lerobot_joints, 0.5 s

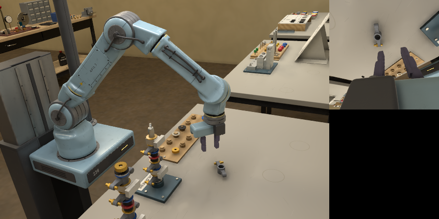R joints -8 38 4 93 -18 57 41, 598 101 119, -1 0 -100, -68 -73 0, 34. Torso joints 541. Base. Camera 911 -698 666, -47 77 -43, 87 49 -9
{"j1.pos": -8.2, "j2.pos": 38.3, "j3.pos": 3.7, "j4.pos": 93.4, "j5.pos": -18.1, "j6.pos": 56.8, "j7.pos": 40.9, "grip.pos": 47, "t1.pos": 541.1, "forward.pos": 0.0, "left.pos": 0.0, "turn_left.pos": 0.0}

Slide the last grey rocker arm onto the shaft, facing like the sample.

{"j1.pos": -11.7, "j2.pos": 46.1, "j3.pos": 1.2, "j4.pos": 88.0, "j5.pos": -15.1, "j6.pos": 53.5, "j7.pos": 50.4, "grip.pos": 47, "t1.pos": 541.1, "forward.pos": 0.0, "left.pos": 0.0, "turn_left.pos": 0.0}
